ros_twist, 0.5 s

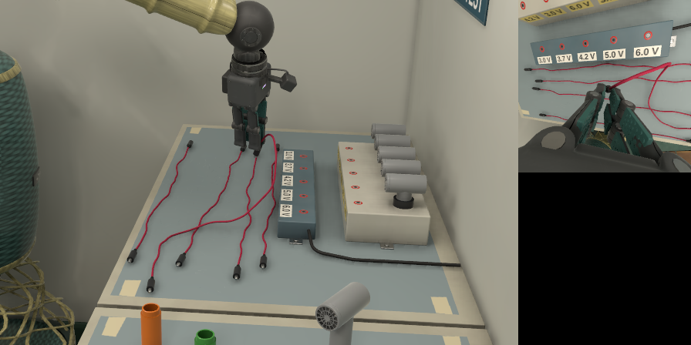R 686 -283 155, 4 27 -96, -42 -87 -26, 10. Camera 644 -1654 627, 4 93 -37, 100 -3 3

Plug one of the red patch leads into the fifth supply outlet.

twist: {linear: {x: 0.104, y: -0.123, z: -0.024}, angular: {x: -0.45, y: -0.38, z: 0.41}}
gripper: {position: 0.000}
